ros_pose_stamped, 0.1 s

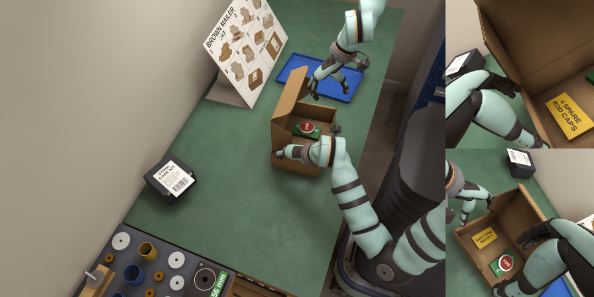R 381 -13 255, -29 -2 -96, 92 26 -29, 64, tips 13 1 104, 18 77 105, 3 77 106. L 431 111 94, 2 -35 -94, -100 -9 1, 79, tips 12 6 104, 18 -85 106, 3 -85 105. Base. Camera 273 698 996, 34 -49 -81, -90 -41 -13
right_pose: {position: {x: 0.3806, y: -0.0134, z: 0.2555}, orientation: {x: -0.599, y: -0.786, z: 0.097, w: 0.113}}
right_gripper: {position: 0.0641}
right_thumb: {thumb_x: 0.0132, thumb_y: 0.0006, thumb_z: 0.1044}
right_index: {index_x: 0.0177, index_y: 0.0774, index_z: 0.1055}
right_middle: {middle_x: 0.0029, middle_y: 0.0773, middle_z: 0.1055}
left_pose: {position: {x: 0.4310, y: 0.1109, z: 0.0936}, orientation: {x: 0.727, y: -0.664, z: 0.126, w: 0.123}}
left_gripper: {position: 0.0788}
left_thumb: {thumb_x: 0.0122, thumb_y: 0.0064, thumb_z: 0.1045}
left_index: {index_x: 0.0178, index_y: -0.0851, index_z: 0.1055}
left_middle: {middle_x: 0.0032, middle_y: -0.0849, middle_z: 0.1054}
base: {forward: 0.0000, left: 0.0000, turn_left: 0.000}

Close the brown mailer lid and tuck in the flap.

right_pose: {position: {x: 0.3960, y: -0.0127, z: 0.2891}, orientation: {x: -0.602, y: -0.784, z: 0.098, w: 0.116}}
right_gripper: {position: 0.0648}
right_thumb: {thumb_x: 0.0132, thumb_y: 0.0004, thumb_z: 0.1044}
right_index: {index_x: 0.0177, index_y: 0.0776, index_z: 0.1054}
right_middle: {middle_x: 0.0030, middle_y: 0.0775, middle_z: 0.1055}
left_pose: {position: {x: 0.4309, y: 0.1109, z: 0.0937}, orientation: {x: 0.727, y: -0.664, z: 0.125, w: 0.122}}
left_gripper: {position: 0.0790}
left_thumb: {thumb_x: 0.0123, thumb_y: 0.0061, thumb_z: 0.1050}
left_index: {index_x: 0.0179, index_y: -0.0851, index_z: 0.1055}
left_middle: {middle_x: 0.0033, middle_y: -0.0851, middle_z: 0.1053}
